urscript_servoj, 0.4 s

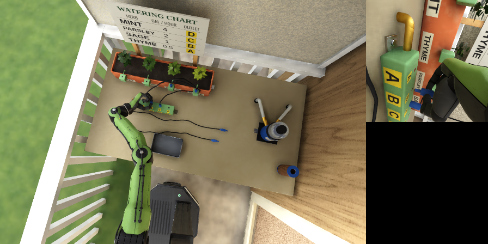R joints 1 64 46 -92 33, 122 -783 71, -91 -4 -40, 4 -100 0, 2, tips 16 34 107, 18 56 109, 6 45 62, -10 43 55. Torso joints 659. Base. Camera -90 -505 1234, 3 -16 -99, -99 -11 -1
servoj([0.0239, 1.1194, 0.8068, -1.5975, 0.5726])
rq_move(250)
set_thumb([0.016, 0.034, 0.107])
set_index([0.018, 0.056, 0.109])
set_middle([0.006, 0.045, 0.062])
set_ring([-0.010, 0.043, 0.055])
set_torso([0.659])
set_base([0.000, 0.000, 0.0000])

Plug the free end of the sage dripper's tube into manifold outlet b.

servoj([0.0258, 1.1102, 0.7974, -1.5764, 0.5822])
rq_move(255)
set_thumb([0.018, 0.043, 0.102])
set_index([0.020, 0.047, 0.104])
set_middle([0.006, 0.045, 0.063])
set_ring([-0.010, 0.042, 0.056])
set_base([0.000, 0.000, -0.0001])
